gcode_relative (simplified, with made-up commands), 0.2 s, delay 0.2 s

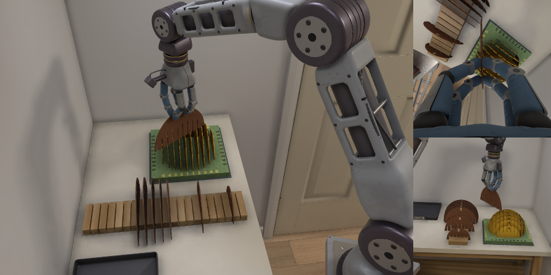R 831 -282 236, -1 0 -100, 81 -59 -1, 0, tips 18 -7 146, 18 6 145, -18 6 145, -18 -7 146. Base. Camera 566 536 854, 17 -75 -64, -97 -23 0

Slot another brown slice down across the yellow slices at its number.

G91 G1 X6.2 Y-32.6 Z-3.5 A-0.4 B-0.1 C-7.8 S0.4
M100 (index) 1.0 1.0 0.9
M100 (middle) 1.0 1.6 1.4
